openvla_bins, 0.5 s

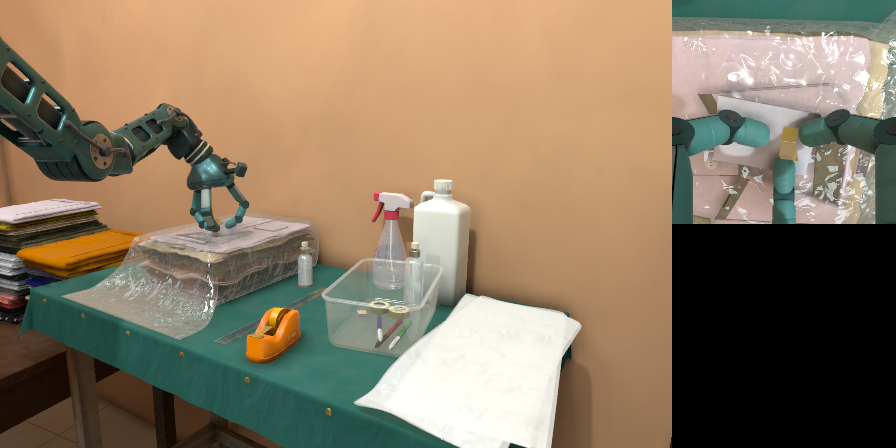R -248 14 1047, 14 98 11, -88 18 -44, 26, tips 0 -21 136, 19 11 137, -19 11 137. Camera 351, 0 -98 -21

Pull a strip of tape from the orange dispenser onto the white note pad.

133 125 123 128 128 128 45 128 128 128 128 128 128 128 128 128
